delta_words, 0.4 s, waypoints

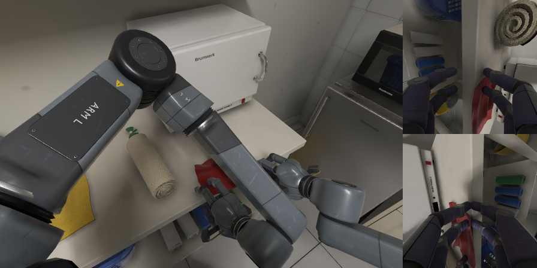R 200 591 392, -41 59 70, 30 81 -51, 0, tips 22 -5 176, 22 10 177, -22 11 177, -22 -9 177. L 21 621 303, -42 58 70, -29 -82 50, 54, tips 22 36 176, 22 -37 176, -22 -37 176, -22 37 176. Head 14 47. Camera 605, 0 73 68, 100 0 0

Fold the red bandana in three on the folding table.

R left 2 up 2 away 3 tipaway 0t500505497i500488495m500489496r500511495 L right 4 up 13 near 4 tipaway 0 open 1t500500500i500500500m500500500r500498500
